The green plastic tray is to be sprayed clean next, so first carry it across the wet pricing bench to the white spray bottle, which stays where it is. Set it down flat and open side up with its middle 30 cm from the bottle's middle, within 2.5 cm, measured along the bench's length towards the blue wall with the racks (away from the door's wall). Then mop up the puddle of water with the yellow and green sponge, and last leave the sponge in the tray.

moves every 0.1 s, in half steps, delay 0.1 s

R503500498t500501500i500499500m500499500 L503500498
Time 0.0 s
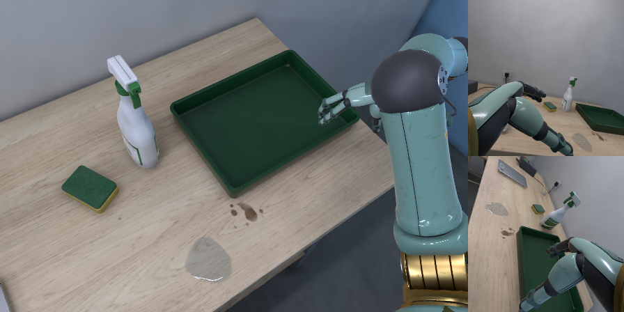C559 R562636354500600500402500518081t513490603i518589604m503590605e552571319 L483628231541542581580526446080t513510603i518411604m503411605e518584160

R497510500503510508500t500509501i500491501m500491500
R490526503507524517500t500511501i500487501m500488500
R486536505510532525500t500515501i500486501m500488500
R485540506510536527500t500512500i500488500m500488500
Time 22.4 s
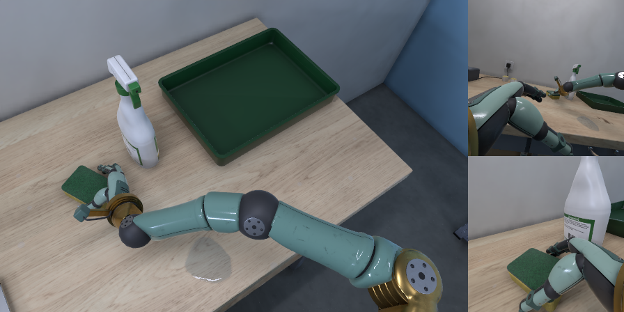C559 R440678338425564516521500598081t513490603i517589604m503589605e520629306 L482652230541542581580526446080t513510603i518411604m503411605e518607159

hold
R507500500
hold
hold
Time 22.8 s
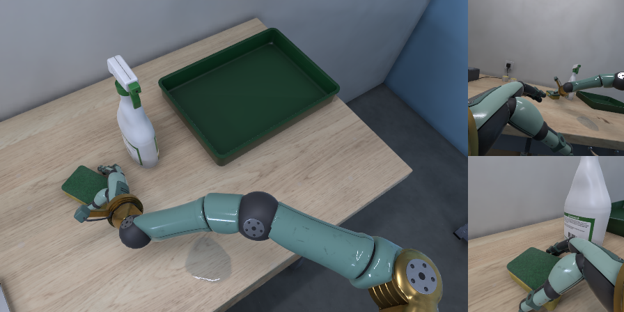C559 R440678338425564516521500598081t513490603i517589604m503589605e520630306 L482652230541542581580526446080t513510603i518411604m503411605e518607159

hold
hold
hold
hold
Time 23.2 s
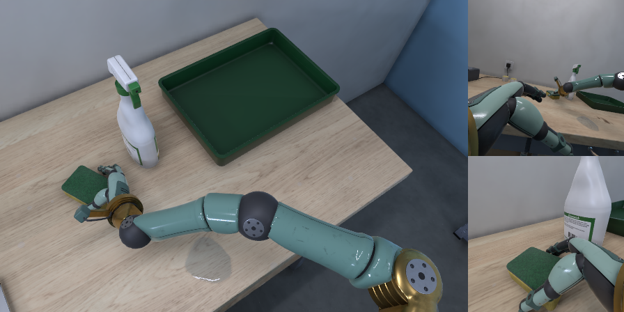C559 R440678338425564516521500598081t513490603i517589604m503589605e520630306 L482652230541542581580526446080t513510603i518411604m503411605e518607159

hold
hold
hold
Rt500512501i500489501m500493500
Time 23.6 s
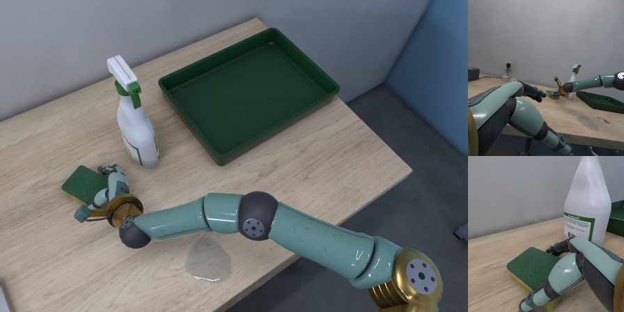C559 R440678338425564516521500598081t513490603i517589604m503589605e520630306 L482652230541542581580526446080t513510603i518411604m503411605e518607159

R507498500t500517501i500485501m500489500
R506496501i500486501m500489500
Rt500513500i500488500m500489500
R506498498t500507500i500487500m500488500
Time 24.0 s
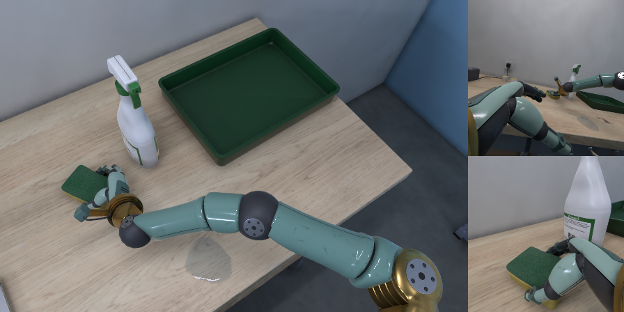C559 R440678338425564516521500598062t513503604i518577605m503579605e520630306 L482652230541542581580526446080t513510603i518411604m503411605e518607159

Rt500508500m500488500
Rt500506500i500499500m500500499
R507496500t501514500i500496500m500500499
R507490500t501521498i500492499m500498499
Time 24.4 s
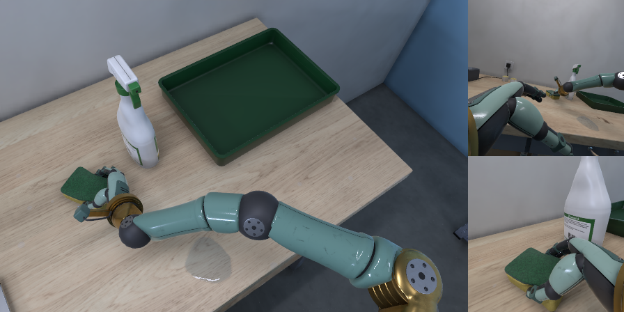C559 R440678338425564516521500598053t512507604i518572605m503573605e520629306 L482652230541542581580526446080t513510603i518411604m503411605e518607159

R506482501t502521497i500488499m500494499
R504474499
R506470498t501515497i500489499m500493499
R507478500i500489499m500493500
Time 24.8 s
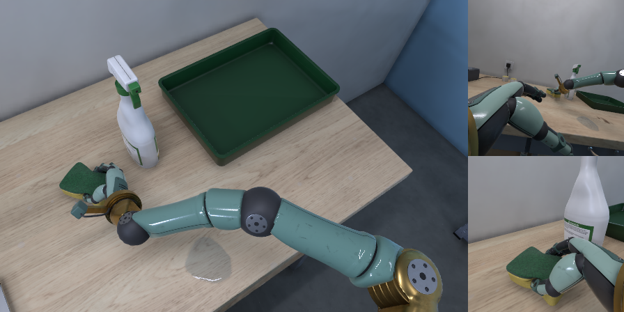C559 R440674338425564516521500598038t513518603i518568605m503571605e520627306 L482652230541542581580526446080t513510603i518411604m503411605e518607159

Rt501513498i500489499
Rm500494500
Rt501509499i499492499
Rt501506499i499494499
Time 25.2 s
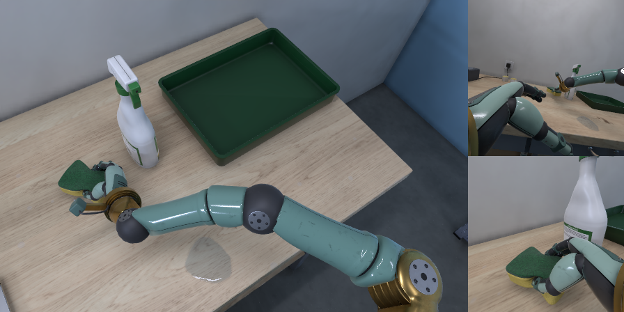C559 R440672338425564516521500598032t512521604i518565605m503567605e521626306 L482652230541542581580526446080t513510603i518411604m503411605e518607159

Rt501504499i500495499m500497499
R507500500t501503500i500496500
Rt501502500i500497500
R507498500m500498500
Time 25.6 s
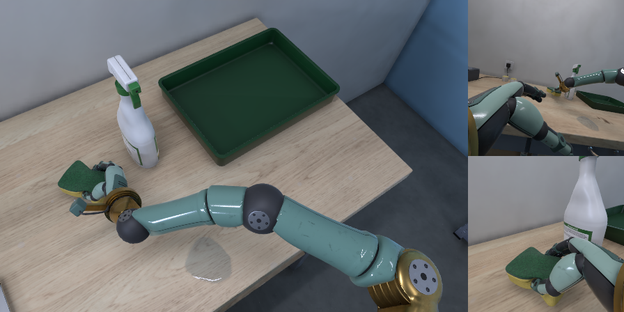C559 R440672338425564516521500598037t512517604i518566605m503567605e521625307 L482652230541542581580526446080t513510603i518411604m503411605e518607159

R507498500t501504500i500496500
R507500500t500504500i500497500
Rt500505499i500496499
R514500492500502500500t501508499i500494499
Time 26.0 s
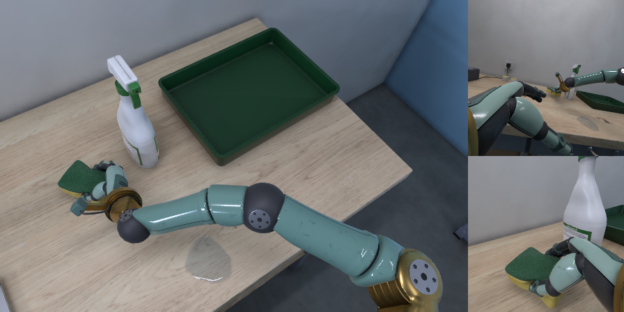C559 R440672338425564516521500598042t512514605i518568606m503568606e521625307 L482652230541542581580526446080t513510603i518411604m503411605e518607159

R531500478500504500500t501512498i500491499m500495499
R549500462500508500500t501517497i500489499m500494499
R565500450500510500500
R576502445500512500500t501513498i500492499
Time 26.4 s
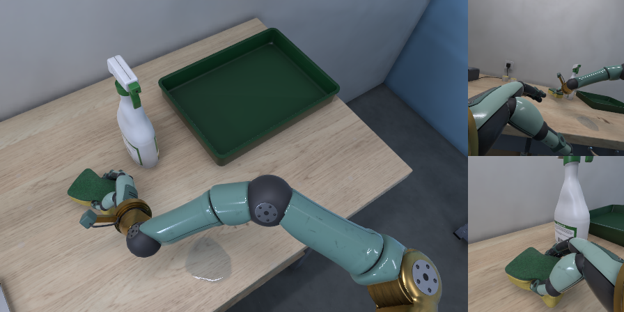C559 R447672332426564519525500597036t512517604i518565605m503567606e522620307 L482652230541542581580526446080t513510603i518411604m503411605e518607159

R580504444500514500500t501508499i499495499m500497499
R586504448499516498500t501505499i499496499
R587502454499516498500t501503499i500497499m500498499
R588502458499514498500t501503500i500497500
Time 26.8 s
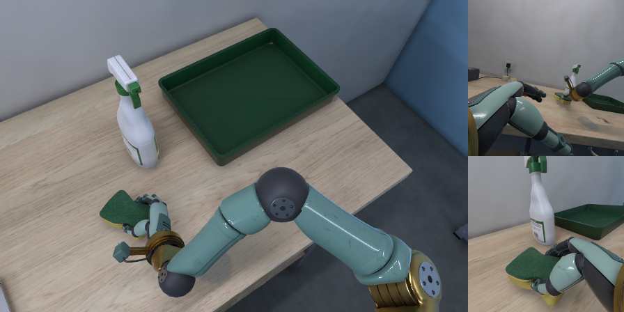C559 R465672320428564527535500594036t512518604i517566605m503567606e525612306 L482652230541542581580526446080t513510603i518411604m503411605e518607159

R591504461499514498500t501504500
R594504466500516500500t501504500m500498500
R596504472500516500500t501507499
R593504479499514498500t501509499i500494500m500497500
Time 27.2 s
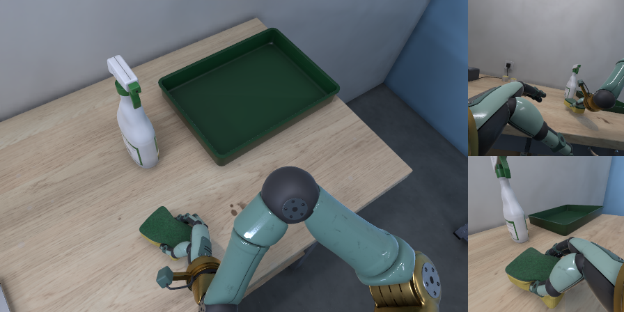C559 R485673312431564534544500590041t512514605i518567606m503568606e527607303 L482652230541542581580526446080t513510603i518411604m503411605e518607159

R591504486499514498500t501512498i500492499m500495499
R577508491499512498500t501513498i500491499
R557514493499510498500
R534522495t501509499i500494499
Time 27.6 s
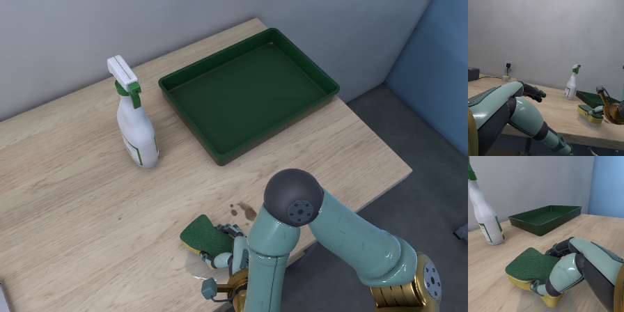C559 R503674309434564539551500586037t512517604i518566606m503567606e527605302 L483652230541542581580526446080t513510603i518411604m503411605e518607159

R512528496t501506499i500495499m500497499
R497524492t501505499i500496499
R487512485t501504500i500497500
R480504480t501504500m500498500
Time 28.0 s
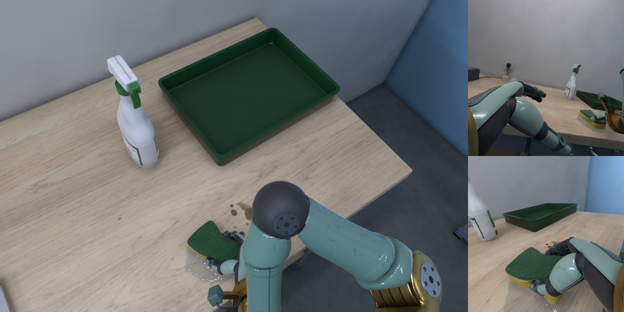C559 R504679307435564541553500585038t512517604i518567605m503567605e524609299 L482652230541542581580526446080t513510603i518411604m503411605e518607160

R478502477500500500500t501505500
R476502478t501508499i499493500m500496500
R477502479t501511498i499491499m500495499
R482500479t501511498
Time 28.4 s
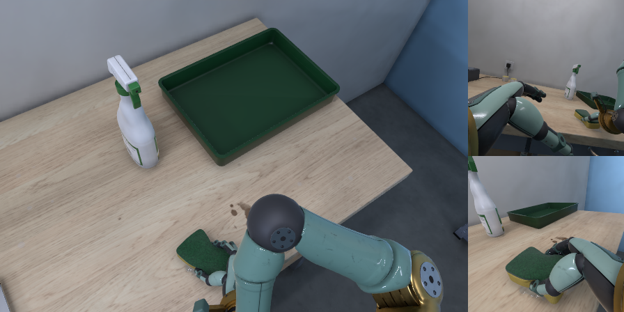C559 R499679303435564541553500585040t513516605i518568606m503568606e522611295 L482652230541542581580526446080t513510603i518411604m503411605e518607160

R492500476
R506500478t500508499i500493499
R516500481t500506499i500494499m500497499
R522502489t500504500i500495500
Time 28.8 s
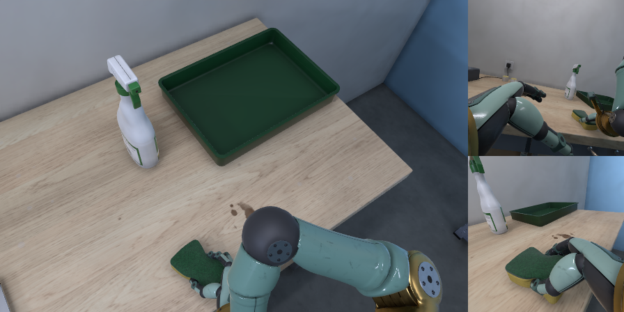C559 R497679297435564541553500585037t513517604i518566605m504567605e521612291 L482652230541542581580526446080t513510603i518411604m503411605e518607160

R526502501t500504500i500496500m500498500
R529500513t500504500
R530500520
R528502524
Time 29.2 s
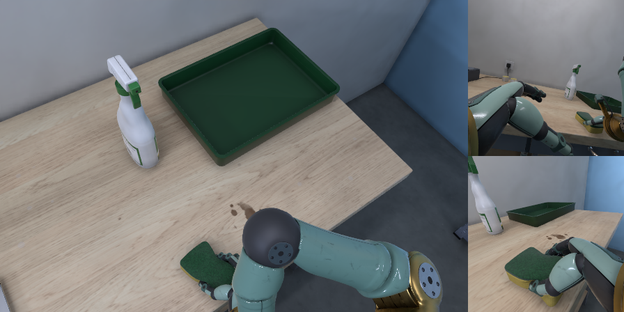C559 R503679298435564540553500585040t513514605i518567606m504567606e521611291 L482652230541542581580526446080t513510603i518411604m503411605e518607159

R526502526t500507499
R526500523t500511498i500493499m500497499e503504520
R525500521t500512498i500492499m500496499e503504518
R519502516t500513498i500491499
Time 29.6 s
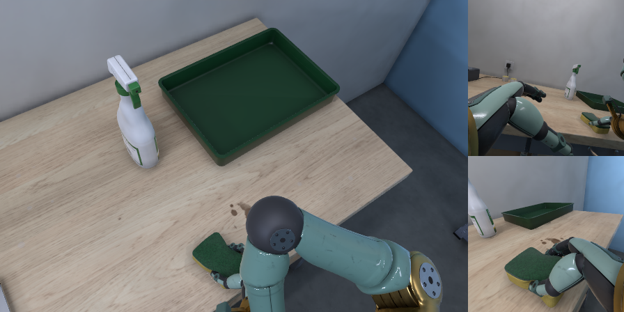C559 R508679302435564540553500585040t513515605i518567606m504567606e522610295 L482652230541542581580526446080t513510603i518411604m503411605e518607160

R511502509
Rt500509498i499494499
Rt500507499i499495499m500498499
R501500502t500505500i500496500m500499500
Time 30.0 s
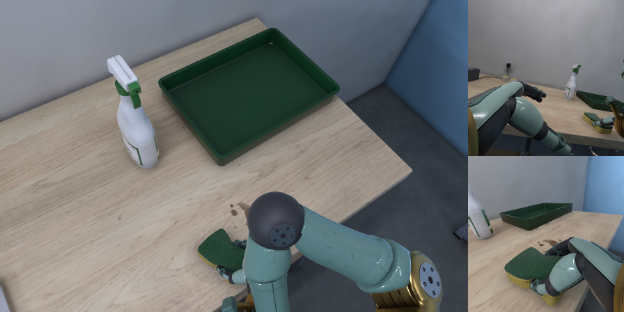C559 R510679304435564541553500585037t513517604i518566605m504566605e522610296 L482652230541542581580526446080t513510603i518411604m503411605e518607160

Rt500505500i500497500
Rt500505500
hold
R501490502t500507499
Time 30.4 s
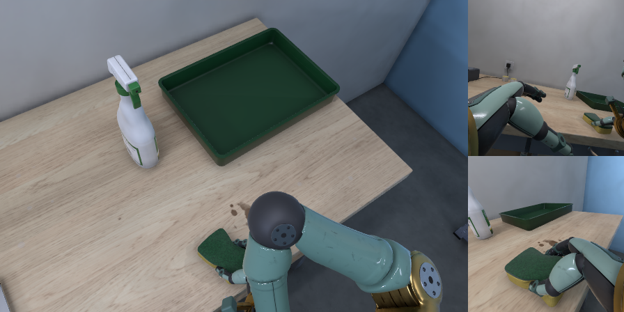C559 R510679304435564541553500585041t513514605i518567606m504567606e522610296 L482652230541542581580526446080t513510603i518411604m503411605e518607160

R501468502t500510498i500493499m500497499
R502444503t500512498i500492499m500496499e535448507
R504424505t501512498e555430507
R500428524500502500500
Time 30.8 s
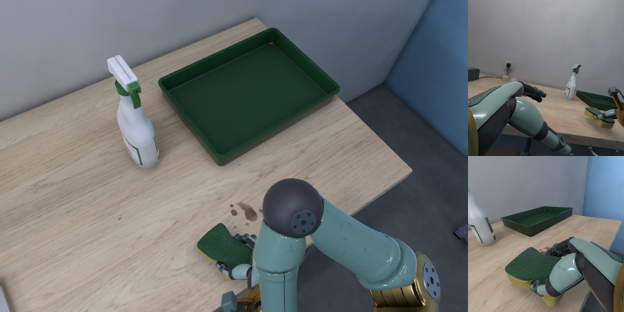C559 R509670304435565540553500585038t512516604i518566605m504567606e527604297 L482652230541542581580526446080t513510603i518411604m503411605e518607160

R496448560500504500500t501509499
R492470590501504502500t501507499i500495499m500497499
R488488605501506502500t501505500i500496500
R487498611503506500500t501504500m500498500
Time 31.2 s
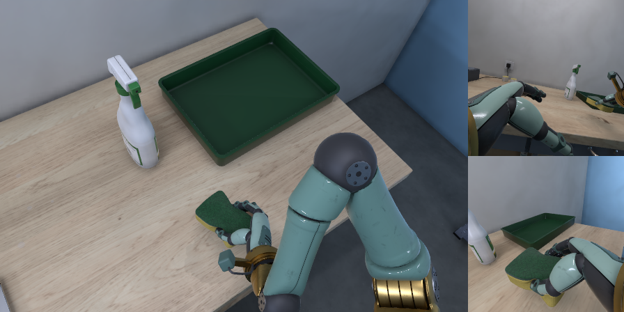C559 R508660318436565542555501584037t512517604i518566605m504567605e541595309 L483652230541542581580526446080t513510603i518411604m503411605e518608160

R490500611503506500500i499497500
R491500610503506500500
R490498609501506502500
R490498609501508502500t501507499i500495499
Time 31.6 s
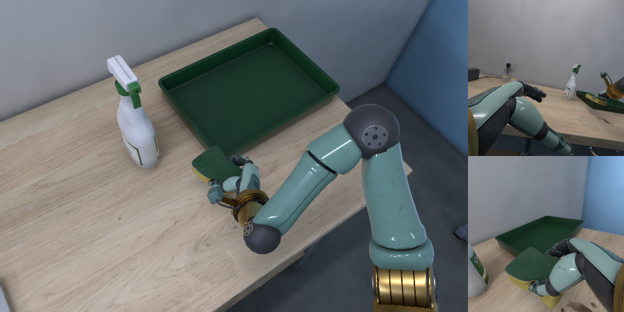C559 R505660343438565544559501581041t512514605i518568606m504568606e553599323 L482652230541542581580526446080t513510603i518411604m503411605e518608160

R491500610503508500500t501508499i500494499m500496499
R490500611503506500500t501510498i500493499
R490498611503506500500t501512498i500492499m500495499
R491498610503506500500t501512498i500492499m500495499
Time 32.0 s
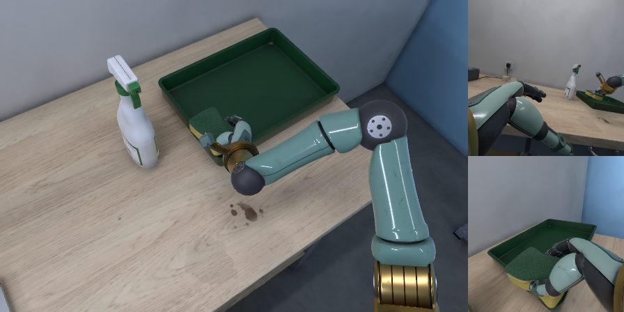C559 R502660367440565547562501578039t512516605i518567605m504568606e560604330 L482652230541542581580526446080t513510603i518411604m503411605e518608160

R490498609503506500500
R491502603503506500500t501508499i500494500m500496499
R492508597503506500500t501506499m500497499
R494524576t501505500i500496500
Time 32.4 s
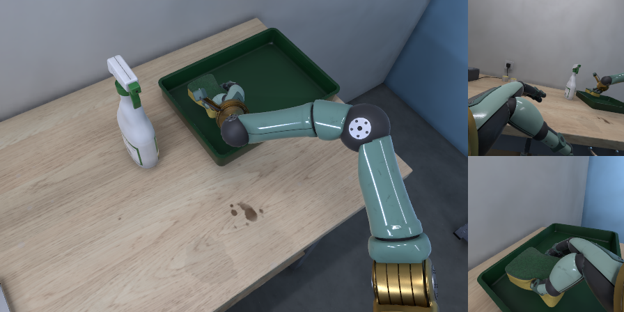C559 R499661391443565549566501575037t512517604i518566605m504567606e557610333 L483652231541542581580526446080t513510603i518411604m503411605e518608159

R499546543504502502500t501504500m500498500
R502558516t501504500i500497500
R502554503
R503544498t500505499
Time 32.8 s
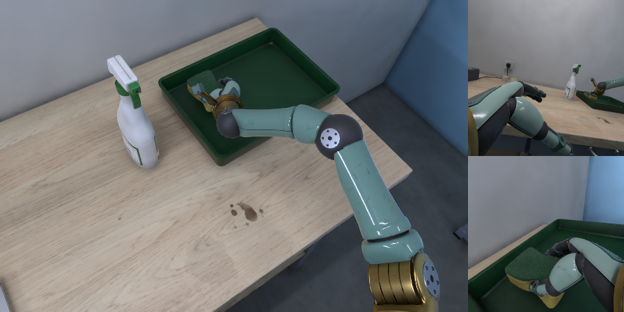C559 R498671400443564551567500574041t512514605i518567606m504568606e551618334 L482652231541542581580526446080t513510603i518411604m503411605e518608159

R504534495t500506499m500497499
R505522496t501507499i500495499
R503510498t501512499i500492499m500495499
Rt501516498i499489499m500494499
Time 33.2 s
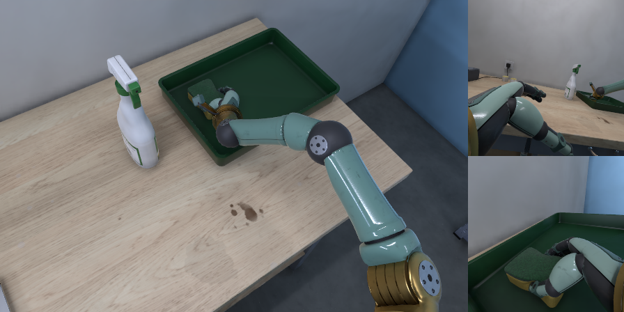C559 R498678400443564551567500574042t513513605i518568606m504568606e548623334 L483652230541542581580526446080t513510603i518411604m503411605e518607159

Rt501519496i499488498
Rt501515497i499490498
Rt500510498i500493499m500497499
Rt500505499i500496499
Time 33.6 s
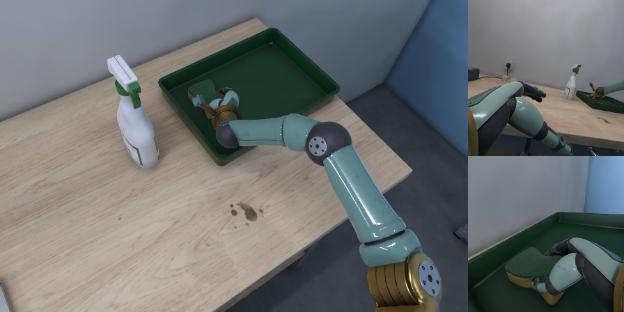C559 R498678400443564551567500574033t513520604i518564605m504566605e547623334 L482652230541542581580526446080t513510603i518411604m503411605e518608159

R503498498t500503500i500498500m500500499
R503496498t499492502i500507502m500508501
R503494498t499480501i500513501m500516500
R503494498t500478499i500515500m500517500
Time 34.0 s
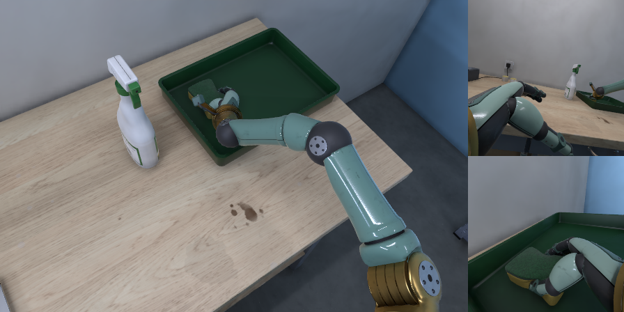C559 R498677400443564551567500574046t513512606i518571607m504571606e548623334 L483652231541542581580526446080t513510603i518411604m503411605e518608159

R502488496t500481498i500514498m500514499
R502478496t500486497i500511498m500507500
R504462495t500495499i500503499m500502500
R504442495t500501500
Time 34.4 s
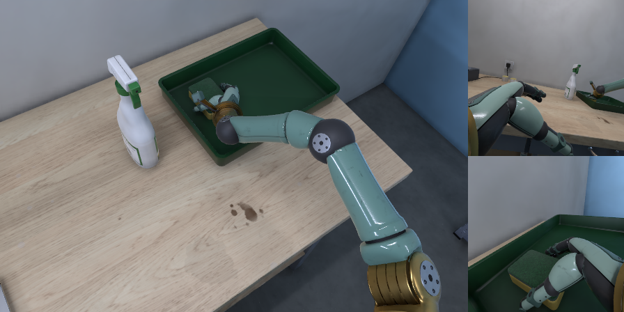C559 R498674400443564551567500574081t512490603i518588605m504587605e548621334 L482652231541542581580526446080t513510603i518411604m503411605e518608159

R507426490
R513416481t500503501
R514416472
R516424468i500503499
